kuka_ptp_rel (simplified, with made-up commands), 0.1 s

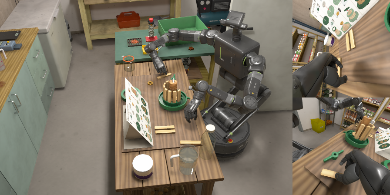R joints 82 61 -71 83 123 -86 -49, 457 -290 69, -35 9 -93, 23 97 1, 16, tips 15 25 125, 16 70 126, 6 43 74, -10 40 66, -21 39 60. L joints 74 35 -53 94 29 -96 30, 618 262 92, 0 38 -92, -100 0 0, 16, tips 16 -25 125, 15 -69 125, 7 -43 75, -10 -40 66, -21 -39 59. Torso joints 195. Base. Camera 1410 1124 1286, -36 -66 -66, -86 51 -4

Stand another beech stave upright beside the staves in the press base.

R: PTP_REL {A1 0.06, A2 -0.67, A3 -0.17, A4 -0.81, A5 -0.32, A6 -1.39, A7 -1.18}
R: GRIP(16.3)
L: PTP_REL {A1 0.44, A2 -0.99, A3 0.34, A4 -2.95, A5 -1.01, A6 -0.74, A7 1.87}
L: GRIP(16.0)
